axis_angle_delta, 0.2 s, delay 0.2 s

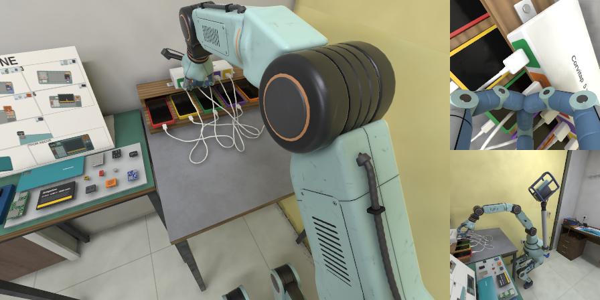R 713 32 128, 54 -3 -84, 41 -87 29, 0, tips 0 -8 133, 5 3 131, -8 5 133. Base. Head -22 47. Camera 95 180 466, 63 -26 -73, -38 -92 0

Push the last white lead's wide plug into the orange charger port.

position: 1.9 0.0 -0.1; rotation: -0.01 -1.00 0.01 2.6; thumb: 0.0 1.1 -0.8; index: -1.0 -0.6 -0.9; middle: 1.4 -0.8 -1.2
base: 0.0 0.0 0.0
